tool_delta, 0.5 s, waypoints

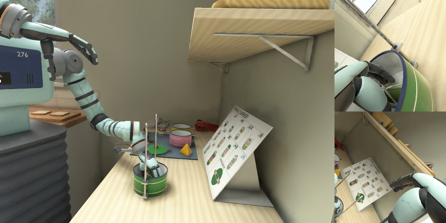R -222 -8 450, 38 91 19, 81 -42 40, 81, tips 13 -10 103, 20 89 104, 5 90 105. L -44 381 609, 6 100 -6, -82 8 57, 42, tips 13 -12 105, 20 -67 105, 5 -67 105. Base. Camera 1259, 1 19 98, 100 -4 0

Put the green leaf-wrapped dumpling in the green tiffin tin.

R500500500500500500500t500500500i500500500m500500500 L500500502502500500505t500503500i500497500m500498500 B500500500
